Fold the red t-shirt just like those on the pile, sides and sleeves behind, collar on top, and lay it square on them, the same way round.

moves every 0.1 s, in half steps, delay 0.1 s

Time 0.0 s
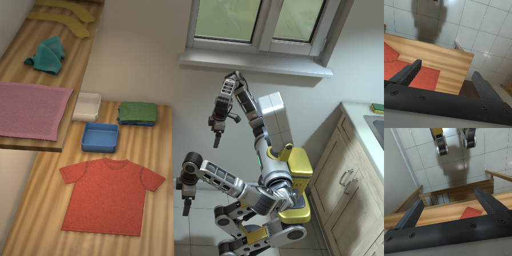C540 R569807595500600500505500400110e591765662 L533798488500600499505499400110e599768473

hold
R489498510 L496498507501502503500
R474494524501502503500 L490494520500504507500
R460490536501504505500 L484492530501504510500
R454488542500504507500 L481490535501504510500
R452486546500502507500 L481490535501506510500
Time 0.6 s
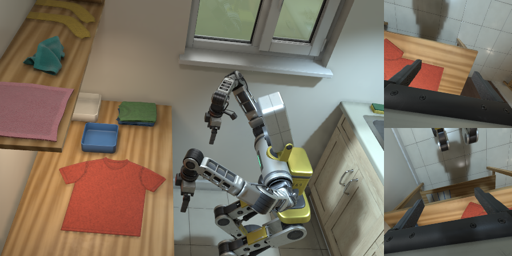C540 R561805601497600500503500400110e591767665 L530797494494600500502500400110e598767475

R451486547500502507500 L479490539502506513500
R448486548500504507500e507508516 L478490540501506514500
R444486550500504507500e508506514 L478488540501506514500
R443486552500504507500 L478486540503508514500
R442486554500504507500 L479488543503508514500
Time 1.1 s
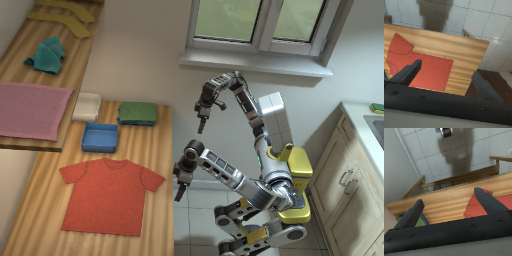C540 R547801614491600500500500400110e592770669 L524793504481598502495501400110e597766478

R441486556501504510500 L476490544501506514500
R442484554501504510500 L476488544501506514500
R442484554501504510500 L476486544502508515500
R440484553502504508500 L476486544502508515500e496490519
R440484553500504507500 L478488545501508514500e497490521
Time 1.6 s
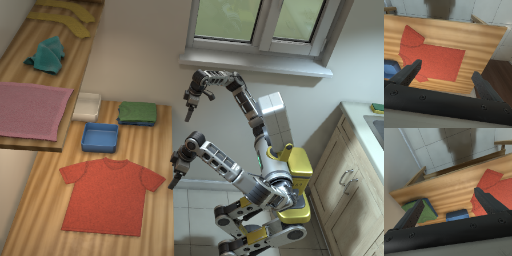C540 R531797629483599501496500400110e591772670 L518790516469595505488502401110e595764483

R443484552500504507500 L479488543502506513500e496492519
R444486550502504508500 L478488540502506513500
R447486550502504508500 L479486539502506513500
R448488548499504509500 L479488539502506513500
R450486545499504509500 L480490537502506513500
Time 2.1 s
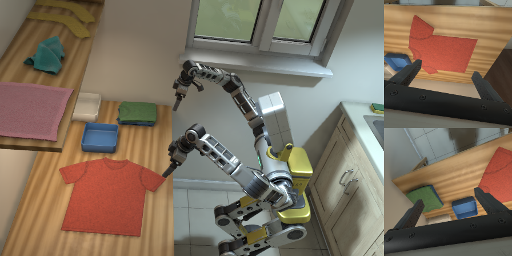C540 R518793641478597502493500400110e588773668 L513787526459591508483501401110e594763487

R455488540500502507500 L482490534502506513500
R459488538501502505500 L484490530503506511500
R472492527501502505500 L489492522500504507500
R486496512 L494496510
hold
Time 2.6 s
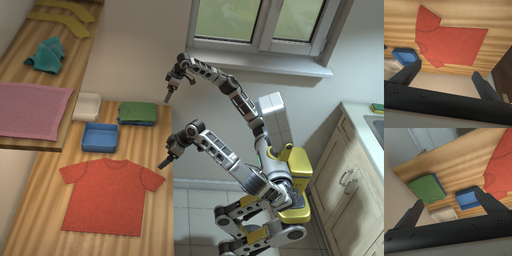C540 R508791650472596502491500400110e584773663 L509785533452587511479500402110e592762490

hold
hold
hold
B501500500
B507500500
B518500500
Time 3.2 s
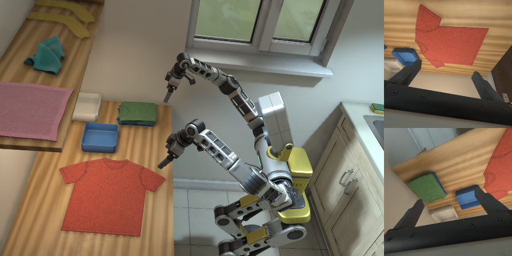C540 R507790650472596503491500400110e583773663 L508784533451587511479500402110e591762491

B530500500
B541500500
B550500500
B558500500
B563500500
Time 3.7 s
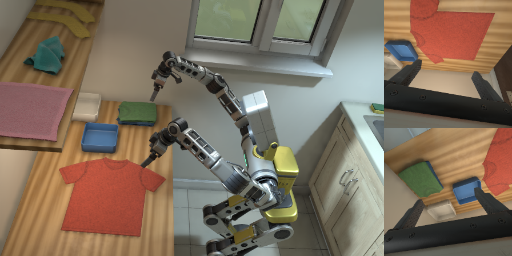C540 R484790649472596503491500400110e561773662 L486785532451587511479500402110e568762490

B566500500
B566500500
B564500500
B560500500
L502500501 B554500500
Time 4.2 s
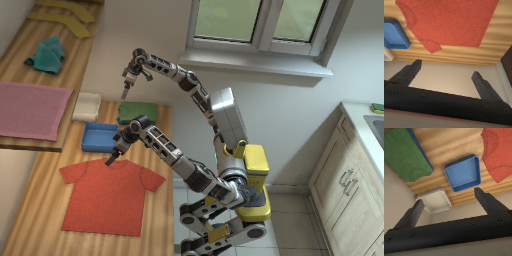C540 R449791648472596503491500400110e526773660 L451785531452587511479500402110e534762488

B546500500
B536500500
B524500500
B512500500
hold
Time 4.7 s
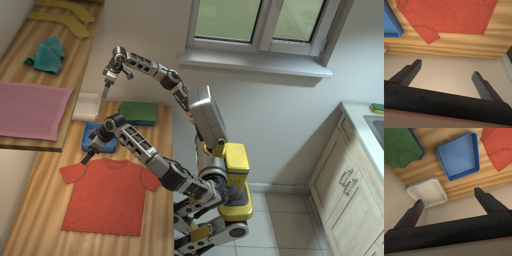C540 R432791647472596503491500400110e510773659 L434785530452587511479500402110e518762487

hold
hold
hold
hold
L500500500500498500500
R499500495500504500500 L500500500507486497500
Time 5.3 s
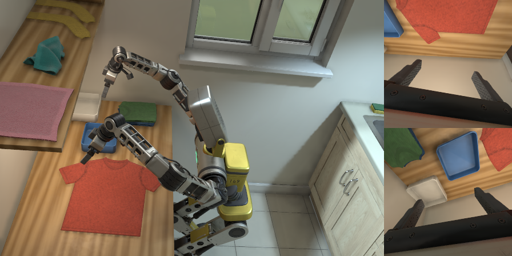C540 R433790647472596503491500400110e509773659 L434785530452587511479500402110e517762487

R500502488498506499500 L500502500513474494500
R499504486498508499500 L501504498517468491500
R499504486498508499496 L501506498517468491500
R498502485498508499500 L499506497517468491500
R498504485498508499497 L500506496514468492500
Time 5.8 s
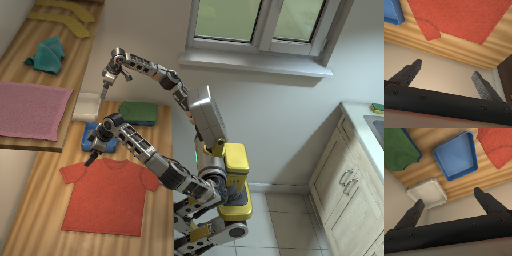C540 R432791643473596503484499401106e508773658 L434786530455589510506515401110e516762489

R498504485498510499500 L500508496514466492500
R499504486498510496500 L500510496514466492497
R500504484498510496500 L500512493515468490500
R499506483498510499497 L500514493515468490496
R499506483498510499500 L500514493514466492500
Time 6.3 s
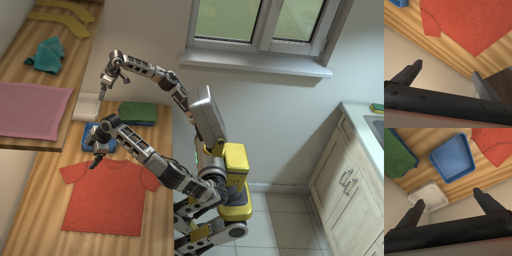C540 R432792640475597504476498403103e507772656 L434788528459591509534525409106e516762489

R498508485498510499500 L500514493513466494500
R498508485498510499500 L500516493514466492500e501498503
R499508483497510498497 L498516492512468491496e501498503
R500508481497510498500 L498516492511468493500e499500502
R499510483498510499500 L499518490512466491500
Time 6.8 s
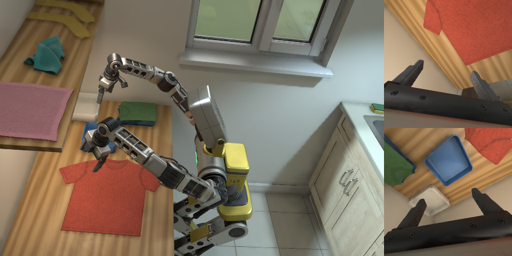C540 R432794635477597504466496406100e506773653 L434793526463592508564532430102e515763490

R499510483498510499500 L500520488512466491500
R499510483497510498497 L499520490511466493497
R499510483497512498500 L499522490511466493500
R499512483498512499500 L500522488511466493500
R497512482499512497500 L498522487511466493500
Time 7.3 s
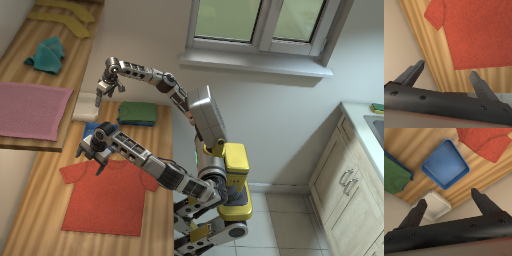C540 R431797631479598504457495410097e504773652 L434798523467594507583533455099e515764489

R500514481498510496496 L498522487511466493495
R500514481497512498500 L498524487510464492500
R499514483497512498500 L498524487510464492500
R499514483498512499500 L499524490509466493500
R500514481498512499497 L498526487509466493496
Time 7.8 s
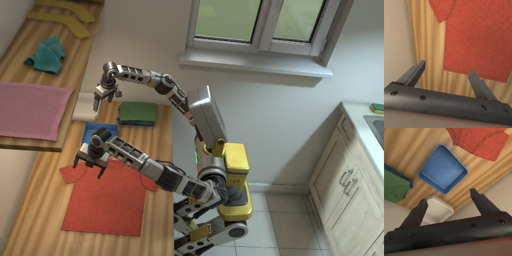C540 R431801625482598504447494416093e502774649 L433805520471596506595529491094e514766488

R500514481497512498500 L498526487509464493500
R497516482497512498500 L497526486509464493500
R497518482497512498500 L498526485509466493500e492514490
R499518483497512498497 L499528486509466493495e491518488
R500516481498512499500 L499528486509464493500e492516490
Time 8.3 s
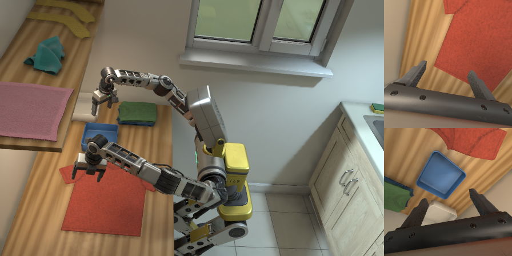C540 R431805620484599504437493422087e501776647 L433812516475597505594523524085e512769485

R499518483499512497500 L498526487507464492500e494510494
R499518483498512496500 L498526485507464492500e492514493
R499520483497512498496 L498528485507464492495e489520491
R500520481497512498500 L498528485506464494500
R500518481497512498500 L498528485506464494500
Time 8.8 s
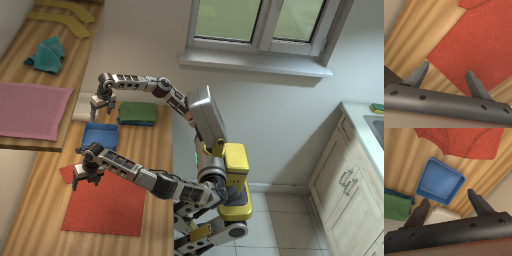C540 R430810616486599503429493430083e499777646 L432819512480598504582514556080e510773484

R499518483497512498500 L498528487506466494500
R499520483498512499497 L498528487506464494495
R499520483498512499500 L498528487506464494500
R500520484497512498500 L498528485504464493500
R500520484497512498500 L498528485504464493500e491522492
